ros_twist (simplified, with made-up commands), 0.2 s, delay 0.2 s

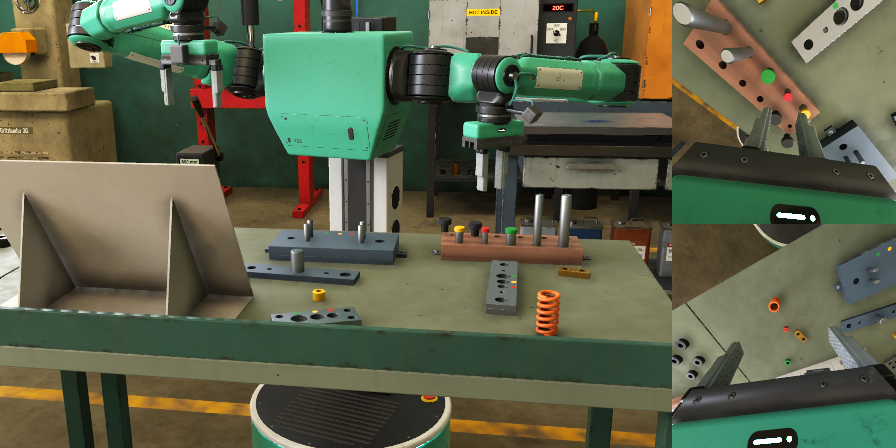R 483 -131 307, 0 0 -100, 0 100 0, 110. L 359 467 153, 1 0 -100, 78 -62 1, 32. Base. Camera 1781 804 474, -87 -41 -27, -42 91 -2

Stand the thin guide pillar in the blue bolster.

right_twist: {linear: {x: 0.000, y: 0.000, z: 0.000}, angular: {x: 0.00, y: 0.00, z: 0.00}}
right_gripper: {position: 0.110}
left_twist: {linear: {x: -0.038, y: 0.150, z: 0.030}, angular: {x: -0.02, y: 0.04, z: 0.22}}
left_gripper: {position: 0.032}
cmd_vel: {linear: {x: 0.000, y: 0.000}, angular: {z: 0.00}}
